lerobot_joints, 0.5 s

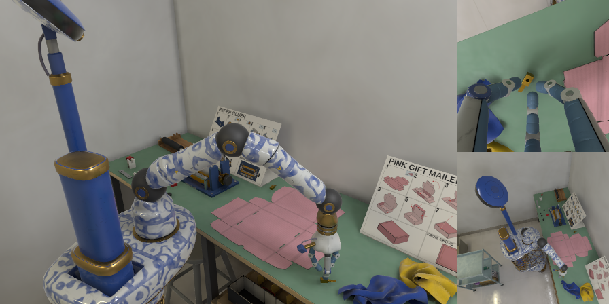R joints 75 52 4 78 -4 50 -97, 229 -532 42, 0 0 -100, 89 46 0, 18, tips 0 -28 147, 12 7 147, -8 4 145. Torso joints 518. Base. Camera -715 -817 915, 76 50 -43, 52 -85 -6
{"j1.pos": 74.8, "j2.pos": 52.5, "j3.pos": 3.9, "j4.pos": 78.0, "j5.pos": -4.2, "j6.pos": 49.9, "j7.pos": -96.8, "grip.pos": 13, "thumb_x.pos": 0.0, "thumb_y.pos": -28.5, "thumb_z.pos": 146.7, "index_x.pos": 11.9, "index_y.pos": 6.6, "index_z.pos": 147.1, "middle_x.pos": -7.6, "middle_y.pos": 4.1, "middle_z.pos": 144.6, "t1.pos": 518.4, "forward.pos": 0.0, "left.pos": 0.0, "turn_left.pos": 0.0}

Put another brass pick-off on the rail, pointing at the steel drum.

{"j1.pos": 75.1, "j2.pos": 53.8, "j3.pos": 4.2, "j4.pos": 77.6, "j5.pos": -4.2, "j6.pos": 49.3, "j7.pos": -97.5, "grip.pos": 13, "thumb_x.pos": 0.0, "thumb_y.pos": -28.6, "thumb_z.pos": 146.7, "index_x.pos": 10.2, "index_y.pos": 5.4, "index_z.pos": 146.4, "middle_x.pos": -10.2, "middle_y.pos": 5.2, "middle_z.pos": 146.4, "t1.pos": 518.5, "forward.pos": 0.0, "left.pos": 0.0, "turn_left.pos": 0.0}
